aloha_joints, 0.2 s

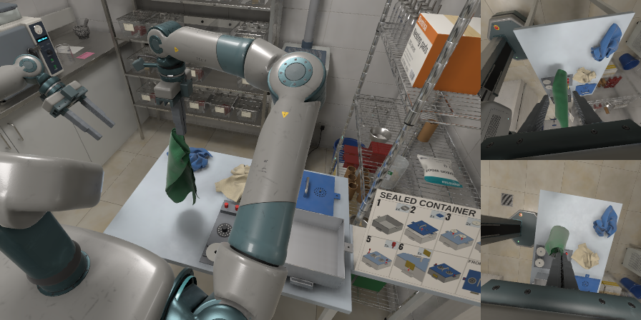R joints 125 8 -98 87 -55 90 -15, 536 52 430, 0 0 -100, 100 2 0, 2. L joints 116 72 -103 100 139 -78 -62, 533 336 373, 1 -71 -71, 100 2 0, 60. Torso joints 763. Base. Camera -52 -285 912, 71 19 -68, 27 -96 2
[2.032, 1.264, -1.804, 1.740, 2.429, -1.368, -1.088, 0.47, 2.190, 0.147, -1.718, 1.514, -0.957, 1.566, -0.267, 0.02, 0.763, 0.000, 0.000, 0.000]

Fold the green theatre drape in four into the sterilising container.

[2.032, 1.264, -1.804, 1.740, 2.429, -1.368, -1.088, 0.47, 2.189, 0.147, -1.718, 1.513, -0.956, 1.567, -0.268, 0.02, 0.764, 0.000, 0.000, 0.000]
